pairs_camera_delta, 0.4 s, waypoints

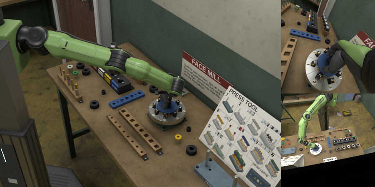R 117 49 1785, -7 76 65, -9 -66 75, 48, tips 19 19 124, 23 79 125, 7 84 126, -10 40 66. Base. Camera 2063, -1 -78 -62

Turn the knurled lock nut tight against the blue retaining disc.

position x=+32 y=+4 z=-6 rotation rx=-1.2 ry=+8.2 rz=-0.2 grip=+1 thumb thumb_x=-3 thumb_y=-5 thumb_z=+0 index index_x=+0 index_y=+0 index_z=+0 middle middle_x=-1 middle_y=-8 middle_z=-2 ring ring_x=+0 ring_y=+1 ring_z=+0 | base forward=+0 left=+0 turn_left=+0.0
